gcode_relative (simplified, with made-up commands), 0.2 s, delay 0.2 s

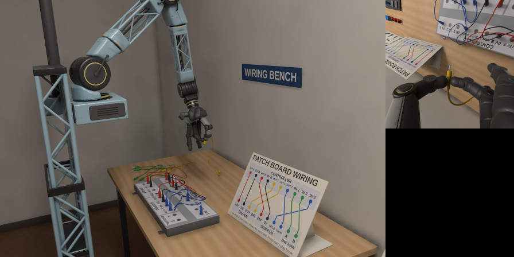R 564 -10 293, 8 -46 -88, -20 86 -47, 4, tips 0 -16 158, 30 94 176, 0 12 161, -30 95 176. Base. Camera -148 -1488 765, 39 89 -24, 91 -41 -5

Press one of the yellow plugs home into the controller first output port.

G91 G1 X-16.9 Y1.8 Z-0.7 A2.0 B-6.2 C-13.3 S0.0
